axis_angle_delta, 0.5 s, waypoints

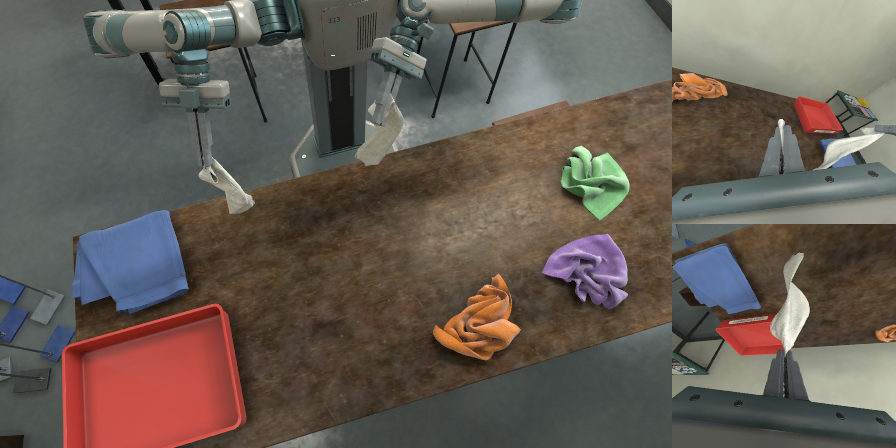R 564 -469 438, 58 -21 -79, 34 94 0, 3. L 552 -64 406, 69 -52 -50, -14 -78 61, 3. Base. Camera 1141 -300 1238, -40 7 -91, 27 96 -4

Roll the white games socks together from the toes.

right position: 0.0 0.0 0.0; gripper: 0.5
left position: 0.5 -3.1 -0.9; rotation: -0.02 0.33 0.94 2.3; gripper: 0.0
base: 0.0 0.0 0.0
